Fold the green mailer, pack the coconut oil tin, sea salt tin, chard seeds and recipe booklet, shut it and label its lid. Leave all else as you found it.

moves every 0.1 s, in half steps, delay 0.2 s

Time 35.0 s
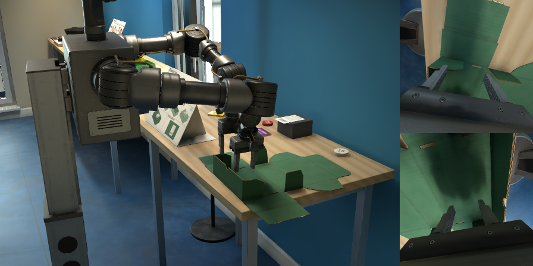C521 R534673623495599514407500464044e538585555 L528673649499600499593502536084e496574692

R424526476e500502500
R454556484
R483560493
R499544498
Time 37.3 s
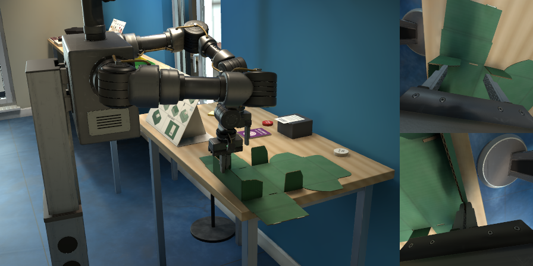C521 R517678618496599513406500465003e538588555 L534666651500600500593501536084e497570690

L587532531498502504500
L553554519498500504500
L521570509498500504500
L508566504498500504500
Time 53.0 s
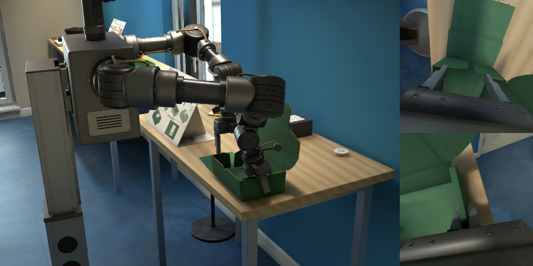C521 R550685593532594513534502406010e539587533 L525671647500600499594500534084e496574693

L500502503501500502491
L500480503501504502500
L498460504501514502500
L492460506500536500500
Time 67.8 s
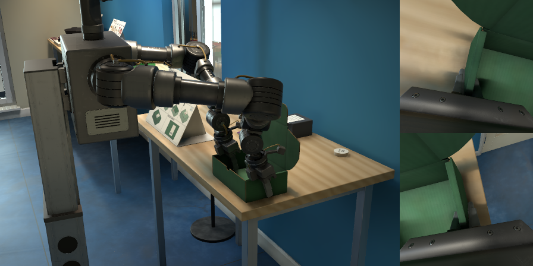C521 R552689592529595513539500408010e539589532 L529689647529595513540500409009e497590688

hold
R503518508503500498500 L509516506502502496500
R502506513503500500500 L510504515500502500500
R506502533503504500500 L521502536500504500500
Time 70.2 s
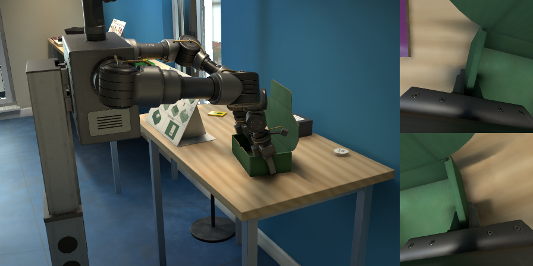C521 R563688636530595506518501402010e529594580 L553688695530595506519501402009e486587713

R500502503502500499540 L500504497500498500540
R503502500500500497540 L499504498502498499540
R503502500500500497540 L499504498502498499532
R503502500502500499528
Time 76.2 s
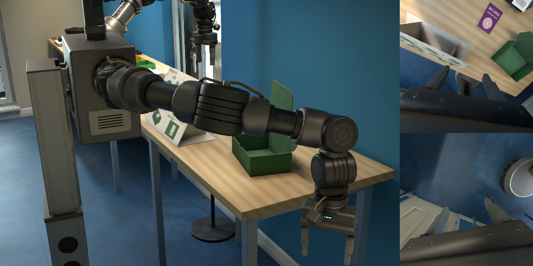C521 R567663468499600501408499540082e509574469 L503604734500600500563500422077e441528734

R502496506 B500500558
R500498504 L496502505 B500500565
B500500572
R501500502 B500500579
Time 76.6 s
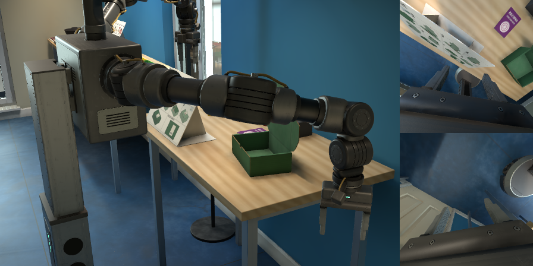C521 R585662495499600501403499525082e528574487 L480605747500600500574500433077e419528738

B500500582
B499500582
B499500580
L498498498 B500500579
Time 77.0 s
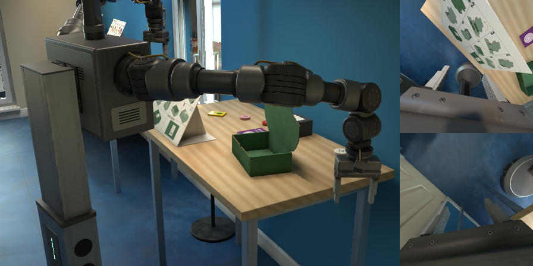C521 R604662539499600501400499502082e550574518 L443605760500600500588500452077e386528737

B500500575
R500500498 B500500567
B500500559
L502500498 B500500550
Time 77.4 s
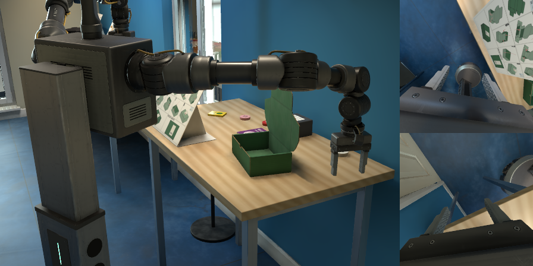C521 R611662582499600500402499481082e564574550 L407604763500600500596500472077e356528729

R500500498 B500500539
R500500496 B500500527
L504498498 B500500515
R501502494 L506498499 B503500505
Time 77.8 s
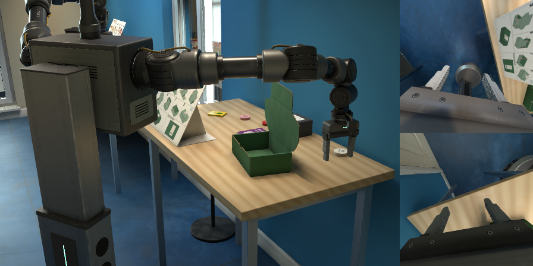C521 R612662606499600500405499469082e568574569 L387605762500600500599500484077e341528721

B512500503
B526500507
B541501511
B552501513
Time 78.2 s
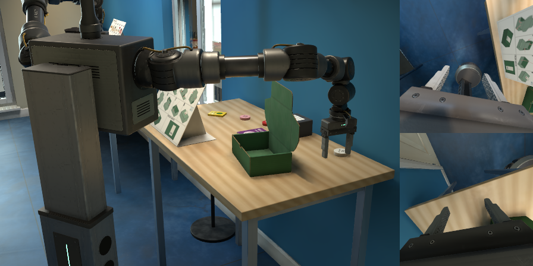C521 R614662613499600501406499467082e571574576 L386603764500600501599500486077e341528724

B559501515
B564501516
B563501517
B559501517
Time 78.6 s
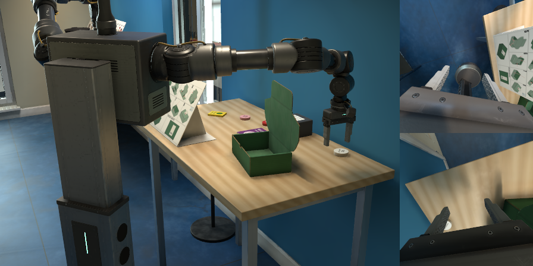C521 R624662645499600500407499463082e582574605 L390605786500600500600500491077e346528742

B552501515
B542500512
L497498497500500500500 B531500508
L498496493 B516500505
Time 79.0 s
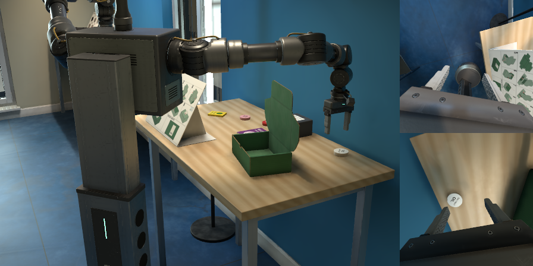C521 R631663674499600500409499459082e592574632 L392605805500600500600500495077e350528759

hold
R499496489
hold
hold
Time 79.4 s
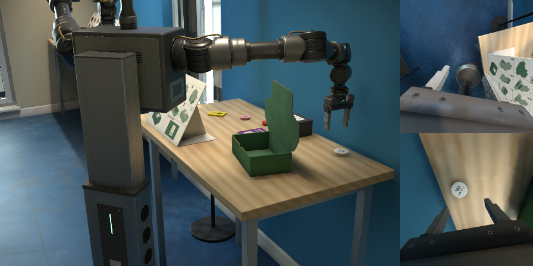C521 R633662678499600500409499458082e594574636 L392604807500600500600500495077e351528762

hold
hold
hold
hold
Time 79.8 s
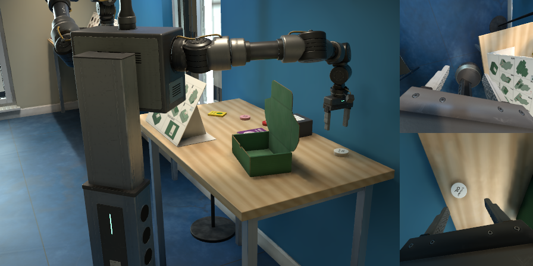C521 R633662679499600500409499458082e594574637 L392605808500600499600500496077e351528762

hold
hold
R508524500
R516552500500502500500
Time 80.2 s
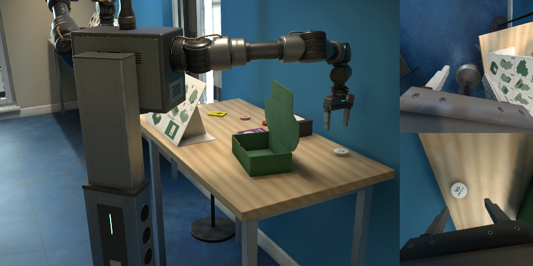C521 R633662678499600500409499458082e594574637 L391604807500600500600500496077e351528762

R526580496499502498500
R530592495501504498500
R526590496501502498500
R518580496501502498500
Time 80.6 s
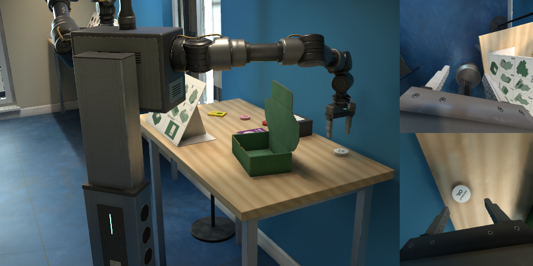C521 R637675678499600500409499459082e593580643 L391604807500600500600500496077e350528762

R508564500
R502550499
R500530500
hold
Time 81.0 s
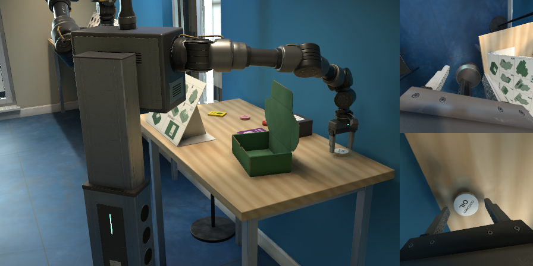C521 R639689678500600500408500460082e592589649 L391604807500600500600500496077e350528762

hold
hold
hold
hold
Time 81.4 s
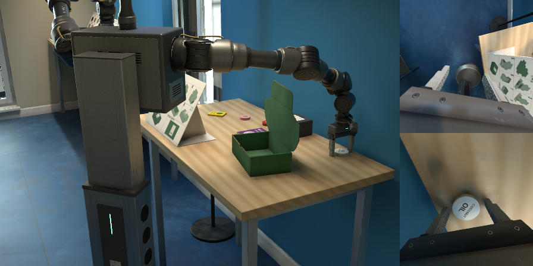C521 R639691678500600500408500460082e592590649 L391604807500600500600500496077e351528762

R501498498
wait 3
R500498500500500500460
R500498500500500500460
R500498500500500500460
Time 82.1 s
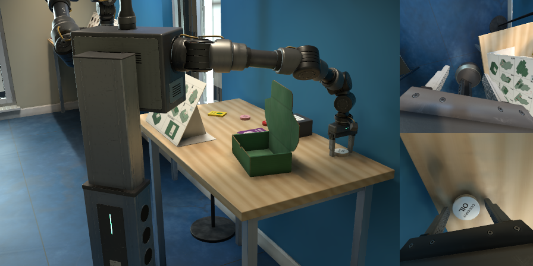C521 R639690677500600500408500460082e592590649 L391604807500600500600500496077e351528762

R498500499500500500460
R498500499500500500490
R500500500500500500490
R500496500500500500490
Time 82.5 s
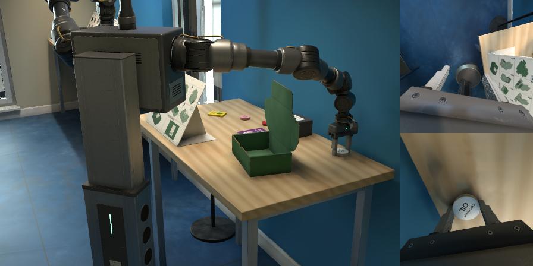C521 R639690678500600500408500460056e592590649 L391604807500600500600500496077e351528762

R500476500
R498450499
R495422497
R489404495
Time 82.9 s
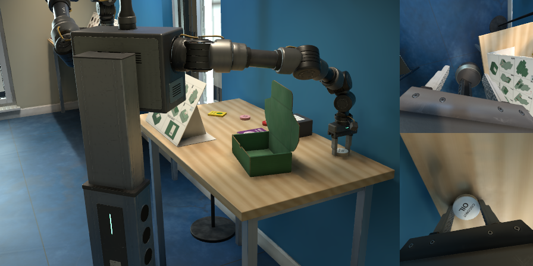C521 R639688678500600500408500460056e593587647 L392604807500600500600500496077e351528762

R480398491e507440448
R474404489
R474420489
R480440491
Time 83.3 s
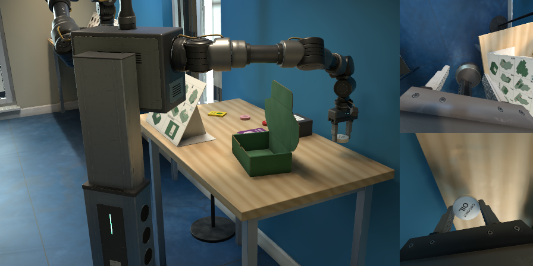C521 R637670676501600500408501460056e594576637 L391604807500600500600500496077e351528762

R489466495
hold
hold
R500500500
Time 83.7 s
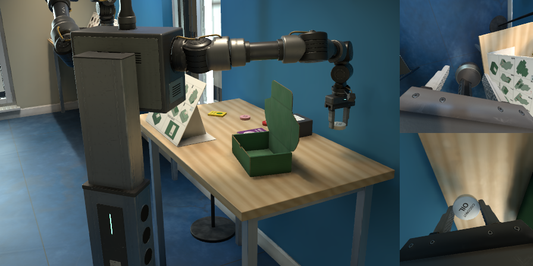C521 R633659675500600500408500460056e593574633 L391604807500600500600500496077e351528762

hold
B500500498
B500500492
B500500482
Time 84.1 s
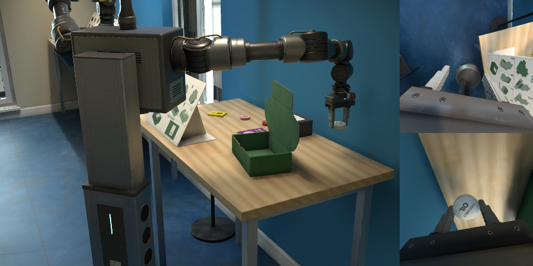C521 R633660675500600500408500460056e593574633 L391604807500600500600500496077e351528762

B501500471
R501502496 L504498499 B501500461
B501500452
R501500496 L504500499 B501500444
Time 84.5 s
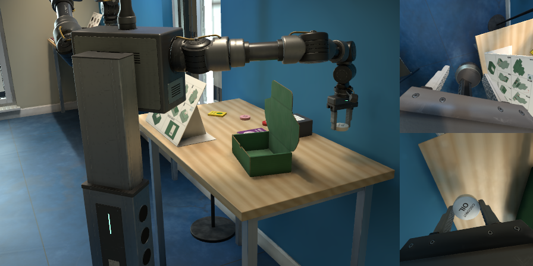C521 R635659663500600500406500466056e592574621 L401604810500600500599500490077e360528768

R501498496 B501500436
B501500430
L502498498 B501500426
R500500498 B501500421
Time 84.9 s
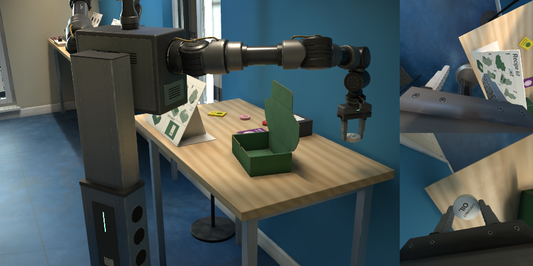C521 R635659629500600500402500482056e585574593 L429605813500600500596500473077e383528779

B501500417
B502500416
R498498498 B502500413
B502500415
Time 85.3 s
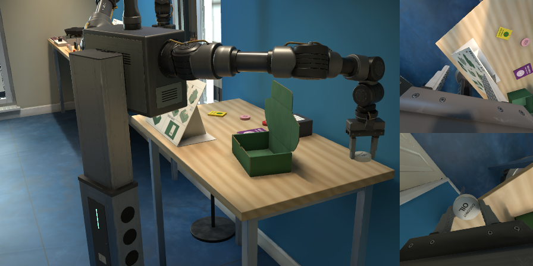C521 R626660584500600500400500504056e569574559 L468604809499600500588500452077e416528787

B501500418
L498500501 B501500420
B501500424
B501500429
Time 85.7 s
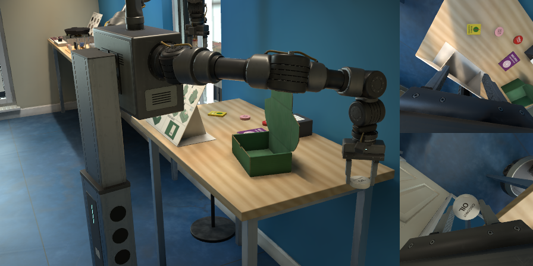C521 R606660539500600500404500528056e545574529 L507604796499600500574500432077e450528787

B501500435
R501500502 B501500442
L497500502 B501500450
R501498504 B501500460
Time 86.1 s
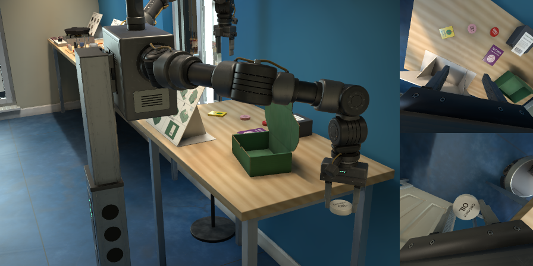C521 R582660507500600500412500547056e521574510 L535604779499600500559500419077e477528782

B501500469
L498500504 B501500479
R503498503 B500500488
L498500504
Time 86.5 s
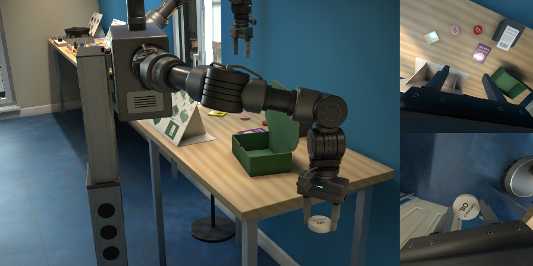C521 R566660492500600500417500556056e508574503 L549604767499600500550501413077e490528777

hold
L497500503
hold
R500500500
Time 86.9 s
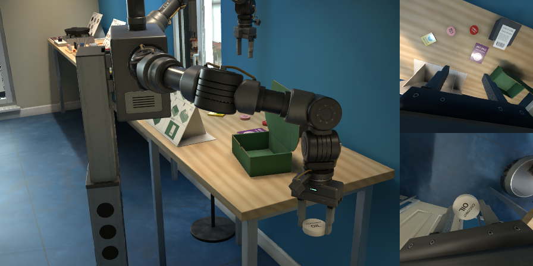C521 R564659490500600500418500557056e507574502 L551604766499600500549500413077e491528777

hold
hold
hold
R498498530500496500500 L501522516500494500500
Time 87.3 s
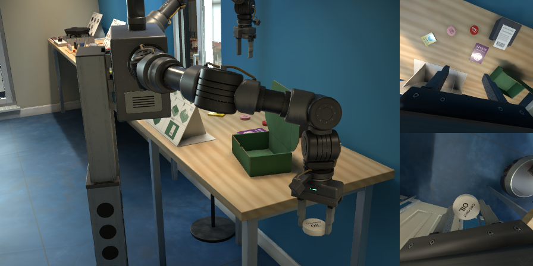C521 R564660490500600500418500557056e507574503 L551604766500600500549500413077e490528777

R497500561500492500500 L504548530500486500500
R497500595500486500500 L506578550500476500500
R496498614500484500500 L509592561500472500500
R497496627500482500500 L509602567500470500500
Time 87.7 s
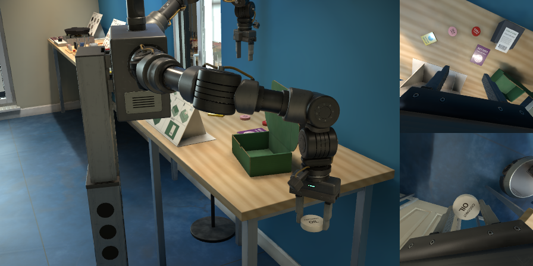C521 R564660500500600499415500553056e506574502 L551612771499600500556501417077e491533780

R496498631501482501500 L507604565500468500500
R495500630501482501500e534488520 L507604565501468499500
R495502627503482500500 L509602564500468497500
R496500626503482500500 L509600564500468497500
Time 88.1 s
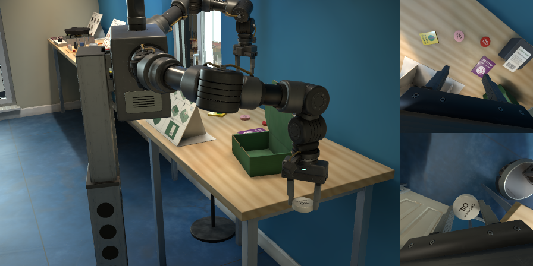C521 R563660525500600499410501543056e510573504 L553632783499600500572501430077e494546785

R496498629501480501500 L510602565501468499500e518584516
R496498631501480501500e567476552 L509602564501470499500e520586512
R496500629501482501500e570474558 L509596561500472500500e521582502
R496500629501482501500e569482564 L506580552501476499500e516568499
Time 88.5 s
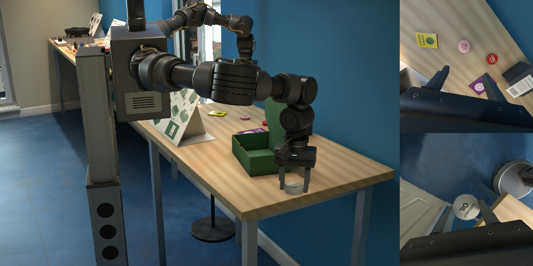C521 R562659549500600499405500531056e520570511 L555651795500600500585500447077e497561788

R495500627500482500500e571490574 L505560537501480499500e516556496
R495500627500482500500e572490581 L502534520
R495500624500482500500 L501512507
R496500626503482500500
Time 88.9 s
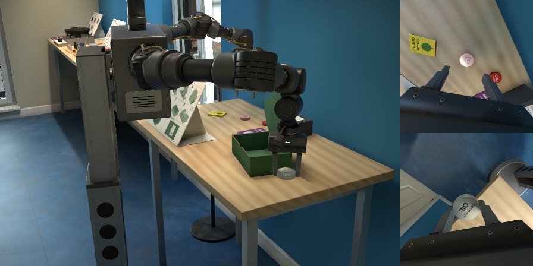C521 R562660574500600499402500519056e534567526 L555664804499600500591501459077e500572787

R496498626503482500500
R496498629501482501500
R495500627500482500500e552494611
R495500627500482500500e544492618
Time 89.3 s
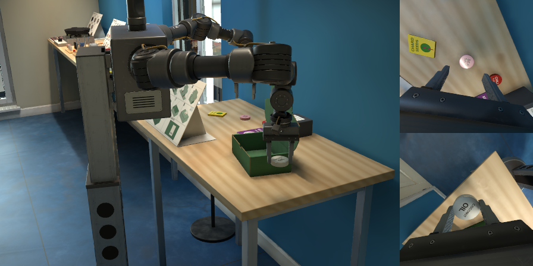C521 R561660598500600500400500507056e546567545 L556664804500600500591500459077e500573787

R496500626501480499500
R495498627500480500500
R496500626500482500500
R496500626500482500500
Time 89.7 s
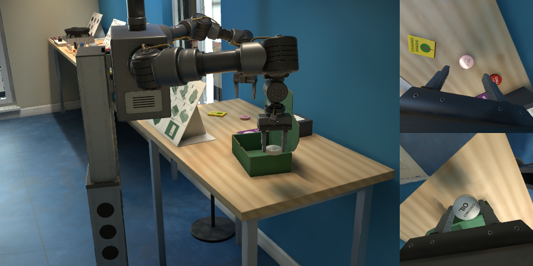C521 R560660623500600500400500494056e554567568 L556664804500600500591500459077e500573787

R496508620501484499500
R495532596501486499500e502522595
R497562566501490499500e500540572
R499586531
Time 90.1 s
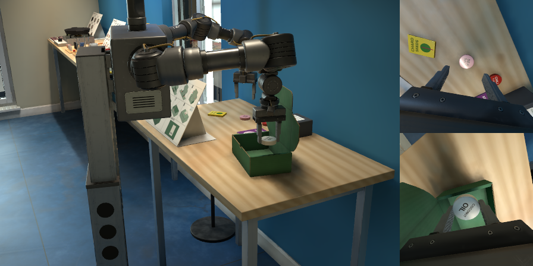C521 R559662646500600499401500484056e556569590 L556664804500600500591500459077e500572787

R500596508
R501590496
R500582497
R499566499
